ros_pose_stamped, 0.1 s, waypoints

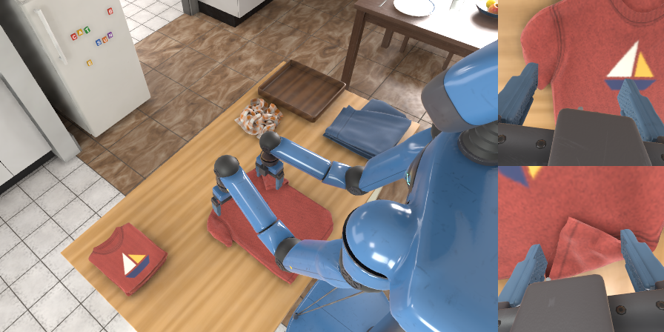R 552 -93 44, -1 0 -100, 100 -2 -1, 85. L 567 118 118, 4 0 -100, -20 -98 -1, 92. Base. Camera 74 557 1213, 40 -45 -80, -77 -64 -2
right_pose: {position: {x: 0.5516, y: -0.0930, z: 0.0443}, orientation: {x: -0.714, y: -0.701, z: 0.004, w: 0.001}}
right_gripper: {position: 0.0853}
left_pose: {position: {x: 0.5669, y: 0.1181, z: 0.1177}, orientation: {x: -0.995, y: 0.101, z: -0.022, w: 0.001}}
left_gripper: {position: 0.0919}
base: {forward: 0.0000, left: 0.0000, turn_left: 0.000}

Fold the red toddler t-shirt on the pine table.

right_pose: {position: {x: 0.5509, y: -0.0932, z: 0.0352}, orientation: {x: -0.719, y: -0.695, z: 0.003, w: 0.000}}
left_pose: {position: {x: 0.5705, y: 0.1164, z: 0.1162}, orientation: {x: -0.997, y: 0.068, z: -0.022, w: -0.002}}
base: {forward: 0.0002, left: -0.0001, turn_left: 0.000}
